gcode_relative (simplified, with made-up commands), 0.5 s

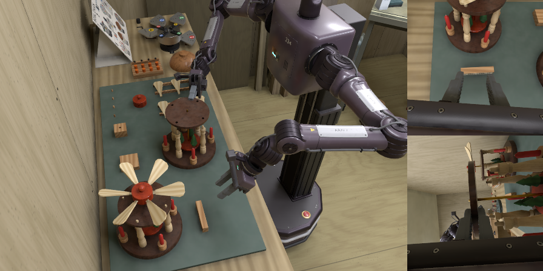R 481 -36 212, 50 87 0, 0 1 -100, 9. L 529 379 196, 59 -16 -79, -26 -96 0, 37. Base. Camera 810 979 1127, -24 -65 -72, -94 35 0

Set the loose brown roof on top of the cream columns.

T1 G91 G1 X-0.5 Y0.4 Z-12.7 A0.2 B0.0 C0.5 S0.0
